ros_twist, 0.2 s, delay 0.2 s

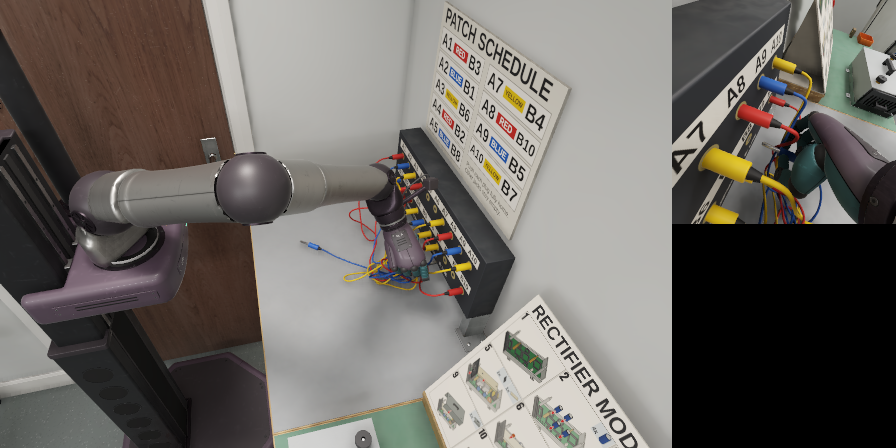R 658 -83 112, 38 14 -91, -2 -99 -16, 2, tips 17 34 106, 19 57 109, 6 45 62, -10 44 56, -22 42 51. Base. Camera 346 -642 836, 15 71 -69, 98 -22 -1

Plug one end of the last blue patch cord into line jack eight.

twist: {linear: {x: 0.003, y: 0.002, z: -0.001}, angular: {x: 0.00, y: 0.00, z: 0.00}}
gripper: {position: 0.000}
thumb: {thumb_x: 0.000, thumb_y: 0.000, thumb_z: 0.000}
index: {index_x: 0.000, index_y: 0.000, index_z: 0.000}
middle: {middle_x: 0.000, middle_y: 0.000, middle_z: 0.000}
ring: {ring_x: 0.000, ring_y: 0.000, ring_z: 0.000}
little: {little_x: 0.000, little_y: 0.000, little_z: 0.000}
cmd_vel: {linear: {x: 0.000, y: 0.000}, angular: {z: 0.00}}
